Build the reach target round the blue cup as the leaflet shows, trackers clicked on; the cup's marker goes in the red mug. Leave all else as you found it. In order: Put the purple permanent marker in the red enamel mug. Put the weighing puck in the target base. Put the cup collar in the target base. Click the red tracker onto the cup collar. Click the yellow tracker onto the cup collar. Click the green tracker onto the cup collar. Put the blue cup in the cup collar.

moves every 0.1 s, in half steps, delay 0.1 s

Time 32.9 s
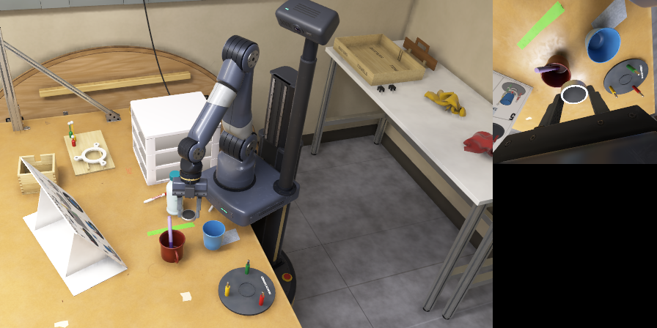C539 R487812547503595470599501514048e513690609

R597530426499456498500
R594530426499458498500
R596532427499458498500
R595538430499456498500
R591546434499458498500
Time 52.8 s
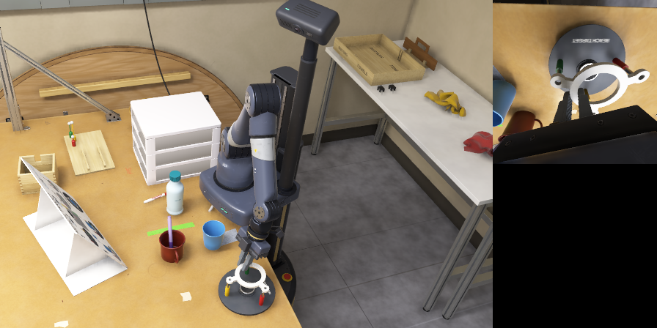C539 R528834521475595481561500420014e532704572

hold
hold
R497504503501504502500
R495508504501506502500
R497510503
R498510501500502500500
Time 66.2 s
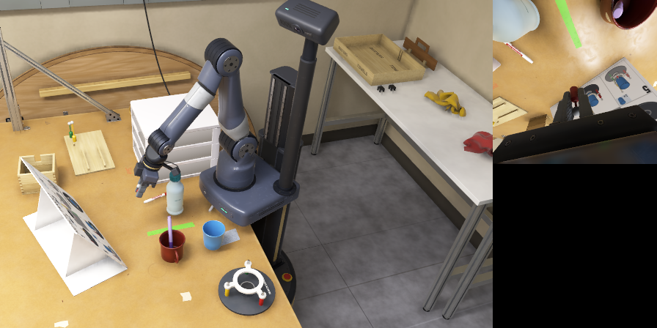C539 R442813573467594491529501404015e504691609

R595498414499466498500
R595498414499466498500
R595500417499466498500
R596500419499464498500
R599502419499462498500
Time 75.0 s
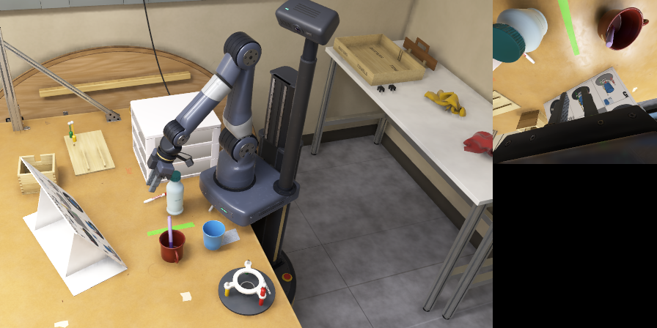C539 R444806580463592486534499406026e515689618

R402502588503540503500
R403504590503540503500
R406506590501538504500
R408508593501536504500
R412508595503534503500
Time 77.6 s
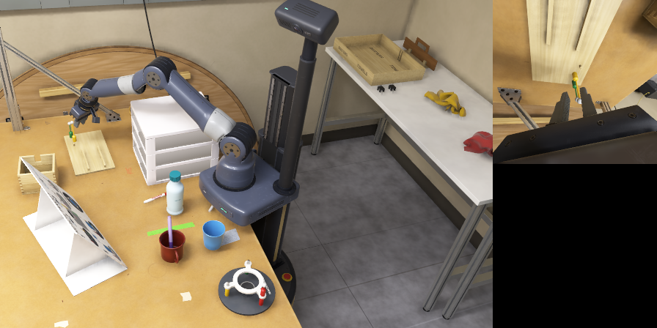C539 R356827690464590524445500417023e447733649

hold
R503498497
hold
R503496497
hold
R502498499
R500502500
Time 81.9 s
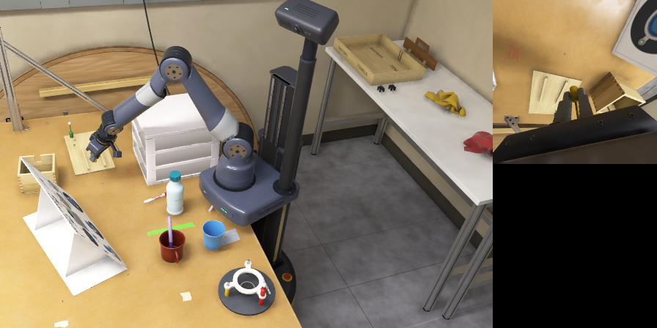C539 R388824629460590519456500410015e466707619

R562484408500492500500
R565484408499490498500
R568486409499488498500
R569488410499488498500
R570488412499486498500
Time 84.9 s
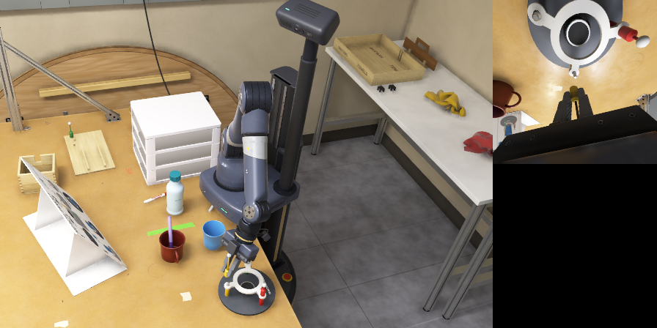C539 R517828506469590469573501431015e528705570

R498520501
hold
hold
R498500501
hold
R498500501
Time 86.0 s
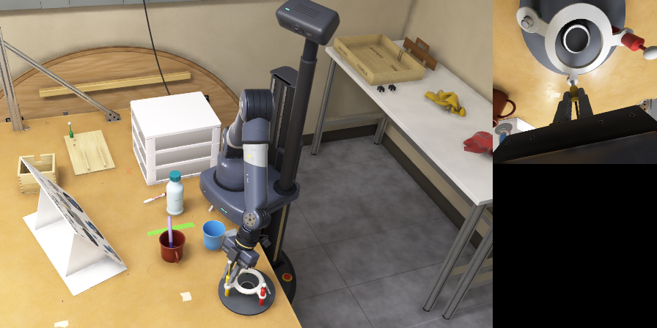C539 R517833507469590470571501429015e528707567

R498508501500516500500
R500502503500516500500
R500500503500512500500
hold
hold
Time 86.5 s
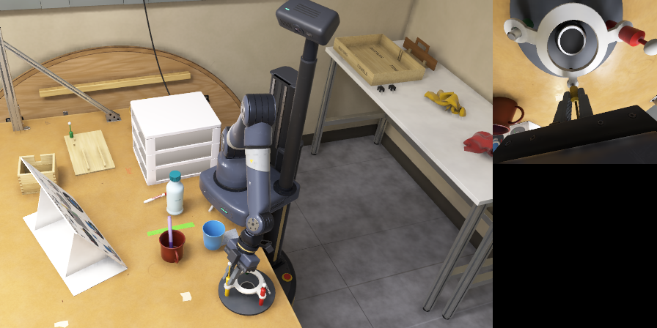C539 R517835507465590475560501420015e529709565

hold
hold
R497498503
R495498504
R495500504500502500500
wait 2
R497510503
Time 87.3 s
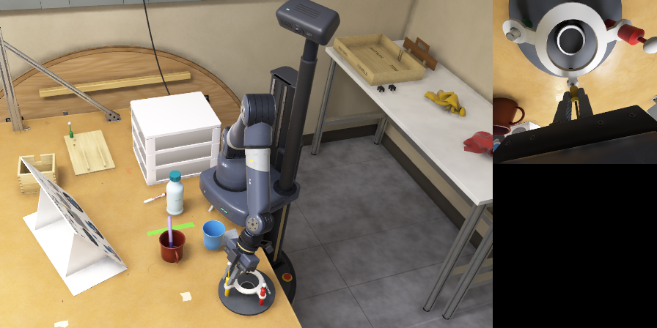C539 R517835507465590474560500420015e529709565

R498520504
R497524503
R497524503
hold
R495524504
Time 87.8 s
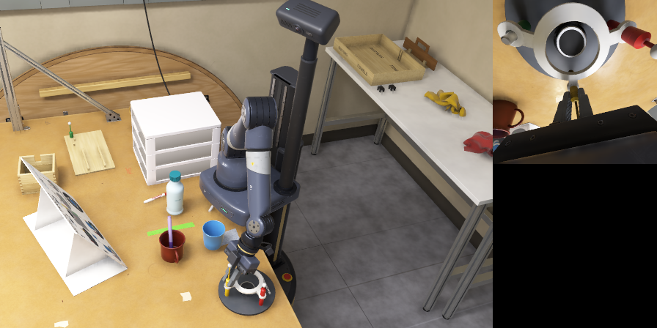C539 R517837507464590474560500420015e530711563

hold
hold
R495512504
R498502504
R498498504
R498496504
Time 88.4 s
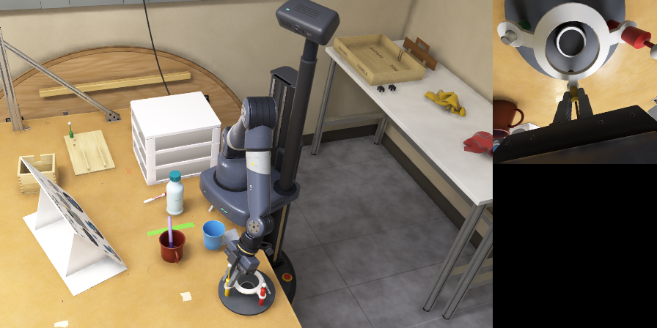C539 R517837507464590474560500420015e530710563

R498494504
hold
hold
R498494504500500500511
hold
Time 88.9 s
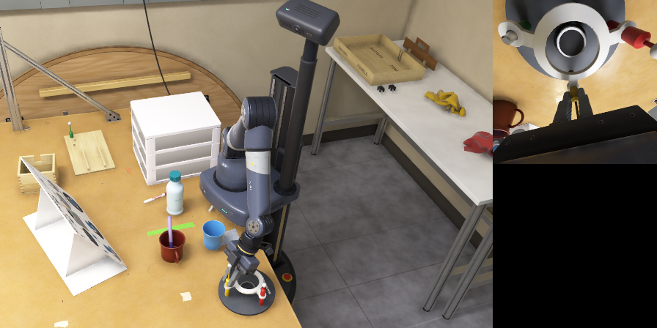C539 R517837507465590474560501420018e530710563

hold
hold
hold
R498500501
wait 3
R504482505
R508464506
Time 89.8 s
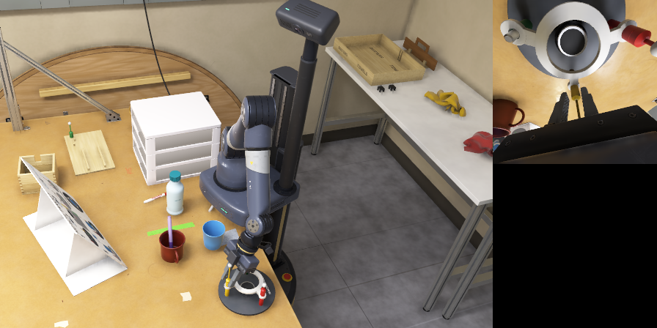C539 R516836507465590475560501420026e530709565

R512444511
R517432515
R518424516
R514424517
R502432527500504500500
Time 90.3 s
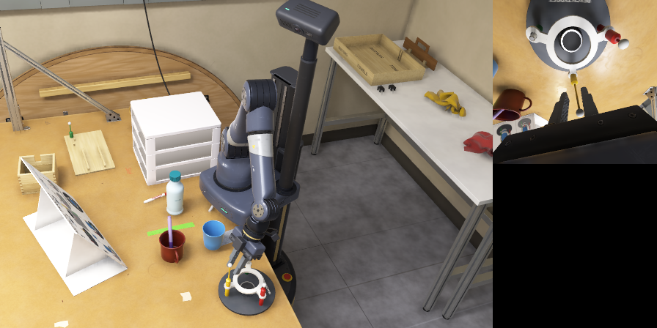C539 R520819510465590474560500420026e529700579

R484444541500506500500
R451466560500512500500
R424488578498520501500
R411500583498524501500
R408504583500524503500
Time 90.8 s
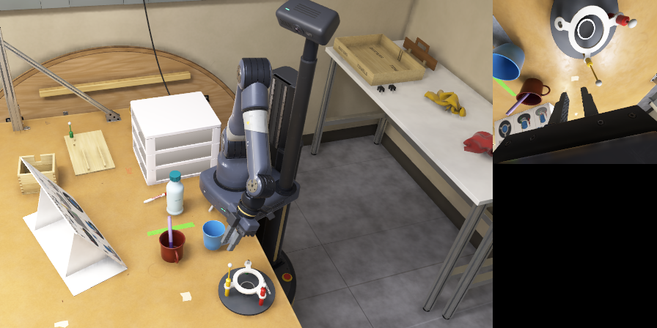C539 R511809523462590477552500415026e524694593

R405504580500524503500
R404504578500526503500
R404506578500528503500
R402506580500528503500
R401506578500530503500
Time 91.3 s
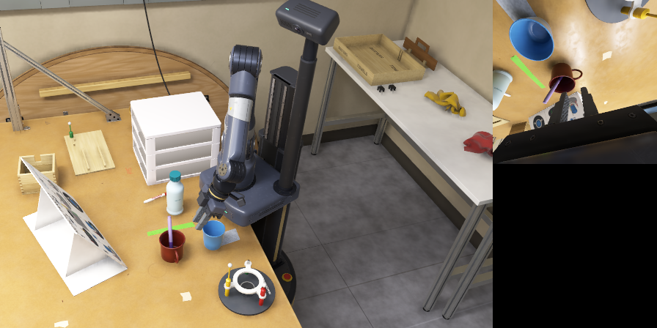C539 R484811547456589487528500404026e516691605

R401506575501530504500
R401506575501530504500
R400506577501530504500
R403506577501530504500
R401506578501530504500
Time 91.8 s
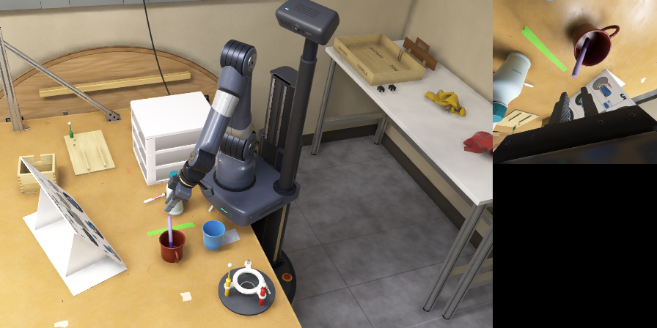C539 R457813567453588500501500400026e510691607

R404506578501530504500
R402506580501530504500
R406506581501528504500
R408506583501526504500
R409506585501524504500
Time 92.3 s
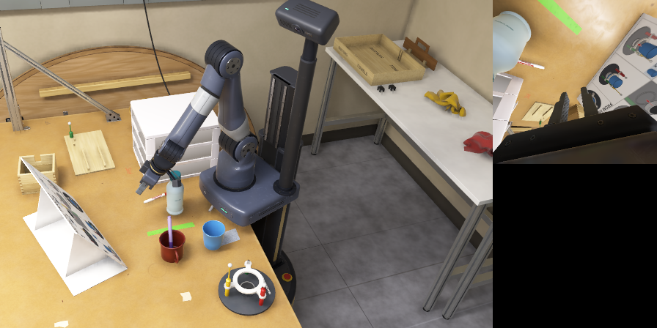C539 R432815589452587513474500404026e497693607

R410506586503522503500
R413508589503522503500
R415508592503520503500
R418508593501518502500
R419508594500516503500
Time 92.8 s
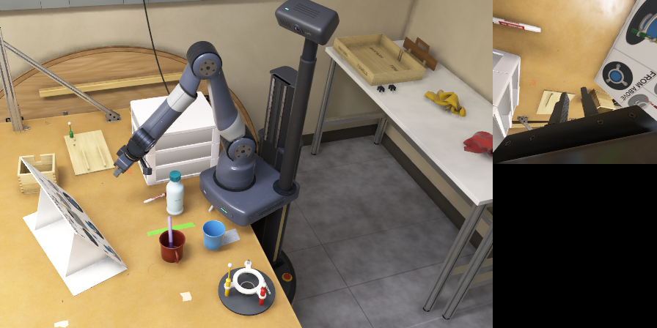C539 R412817610454586522457500410026e485697610

R422508594501514504500
R425508595503514503500
R425510598501512502500
R426510599501510502500
R429510599501510502500
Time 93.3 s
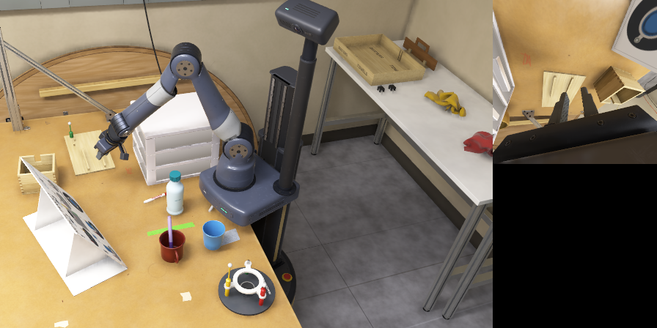C539 R391820635457586528445500417026e470704620

R430512598501510502500
R432512600501508502500
R433512601501506502497
R433514601501504502497
R436516602501504502500
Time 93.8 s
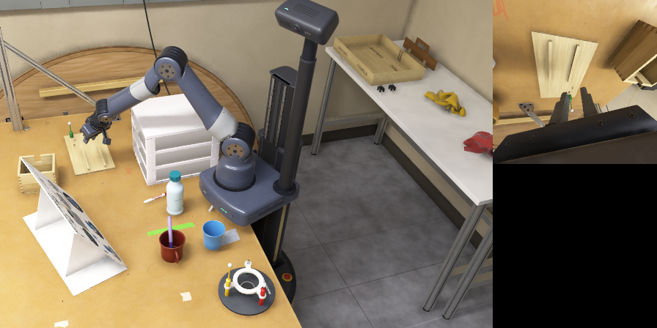C539 R370823665459585532438500422023e455718635

R436516602
R439516599501502502500
R444520592
R451524579
R465528552
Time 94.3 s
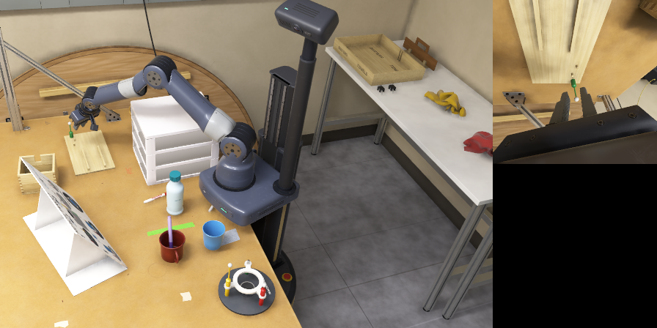C539 R354829691459585533436500423023e445736648

R481528524
R491516508
hold
hold
hold
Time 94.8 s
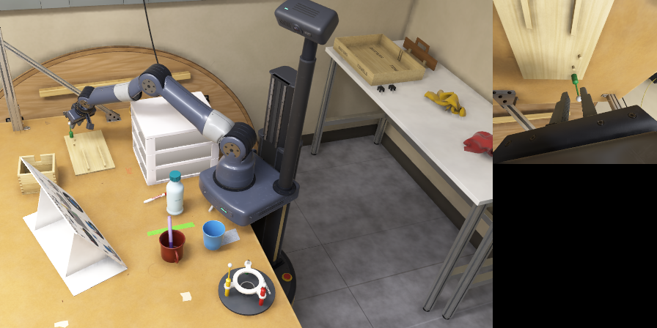C539 R350833696459585533436500423023e442742650

hold
hold
R503498497
hold
R503498497
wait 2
R495512504
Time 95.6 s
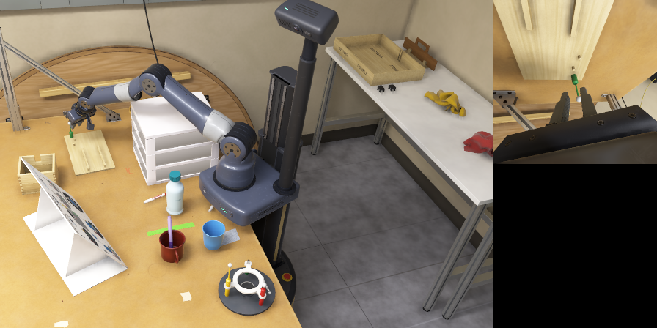C539 R350833696459585533436500423023e443741650

R489526509500502500500
R483542517
R478550521
R476554522
R478546518
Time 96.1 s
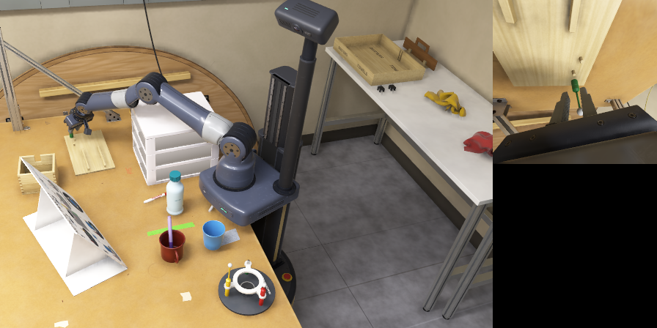C539 R345845700460585534436500423023e438755653

R485534513
R491520508
R498506504
R501500502
hold
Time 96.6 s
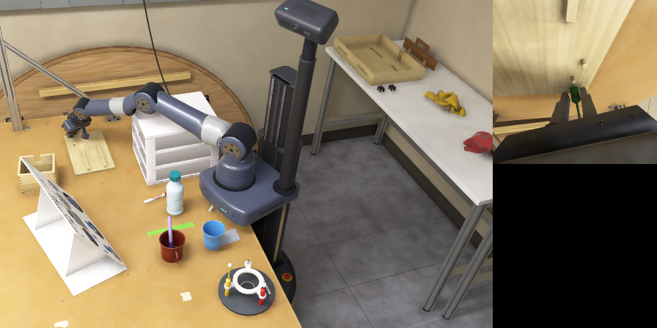C539 R342851703459585534436500423023e436763654

R502498499500500500477
hold
hold
hold
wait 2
R502482499
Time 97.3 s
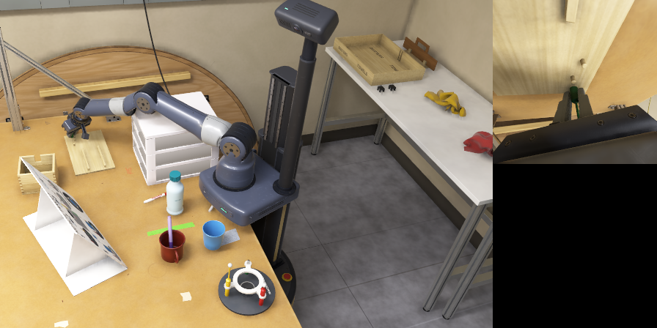C539 R342851702459585534436500423015e436763654

R502464499
R503442497
R504428492500498500500
R510428468500492500500
R519438441502486499500
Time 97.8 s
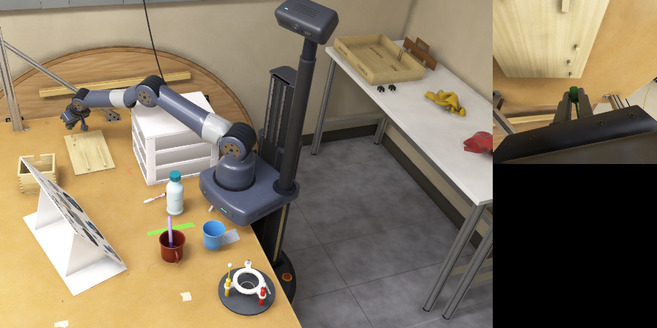C539 R343836700458585533438500422015e439751652

R522448420502482499500
R526458409500480500500
R528462405500478500500
R530462404499478498500
R528464402499478498500
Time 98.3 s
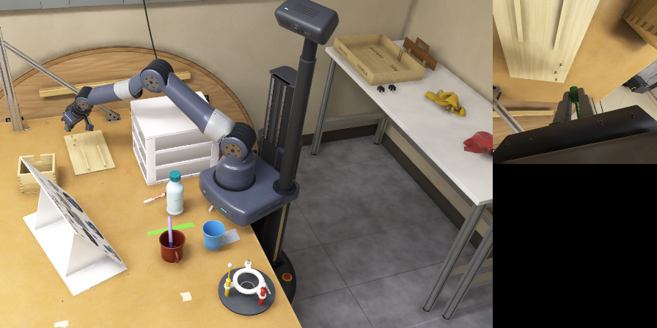C539 R350824675453585525454500411015e447730641

R527464403500478500500
R527464403500478500500
R528464405499478498500
R528462405499478498500
R528462402498478501500
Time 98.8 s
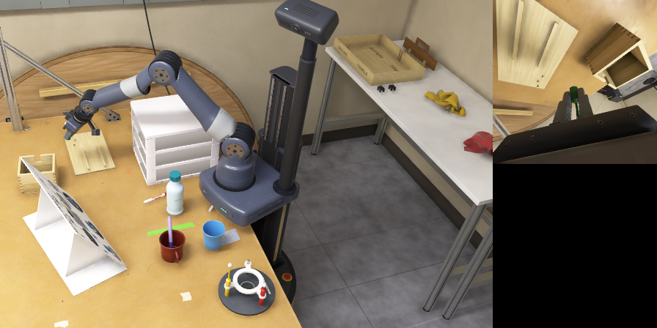C539 R357814649449585515473500404015e456716630

R528466408500478500500
R524468416500480500500
R518476436499484498500
R513484459499490498500
R508492481
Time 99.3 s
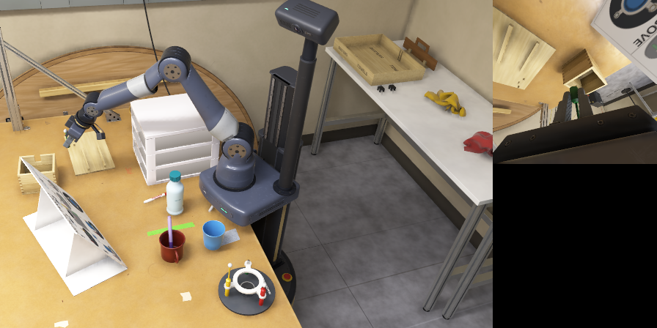C539 R362807629448585506489500401015e463709623

R503496495
hold
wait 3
R503500503
hold
hold
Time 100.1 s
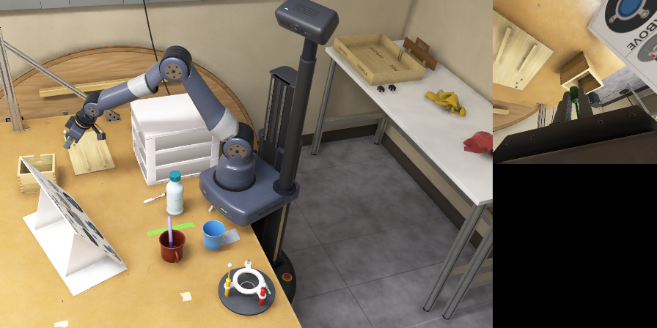C539 R363807629448585506489500401015e463709623

hold
B499500502
B497502507
B493504516
B489506524
B485508532
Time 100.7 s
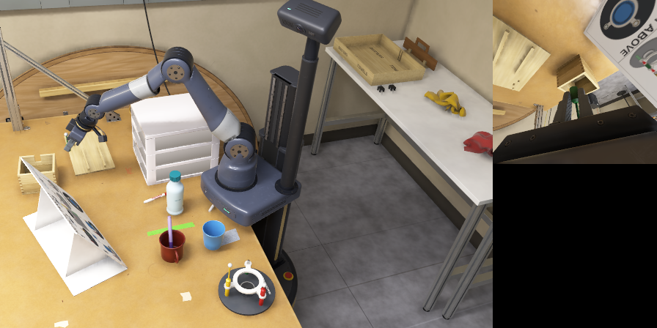C539 R366807622448585503494500400015e467709620

B482510540
B478511548
B475512554
B473514559
B471515565
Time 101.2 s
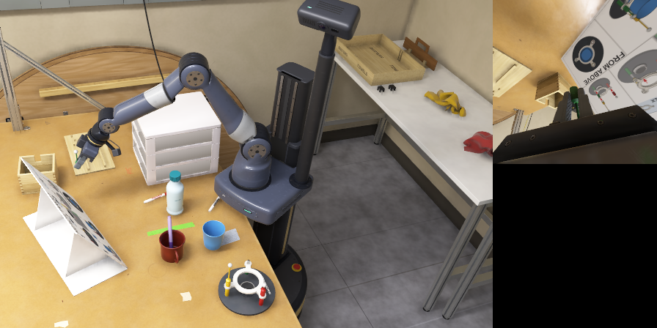C539 R384807595448585494512500401015e483709612

B467516571
B465517574
B464517576
B463517580
B462518582
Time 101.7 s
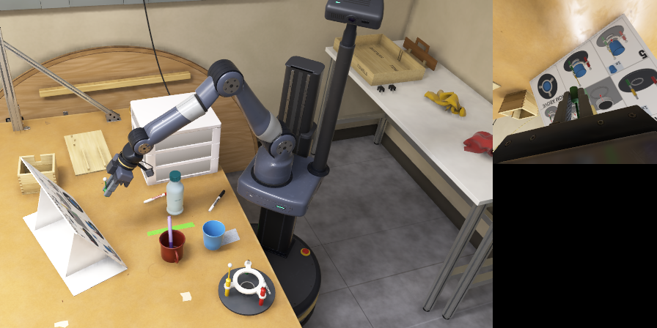C539 R420807562452585479540500408015e510709606

B462518582
B463518581
B463518581
B464518579
B465517577
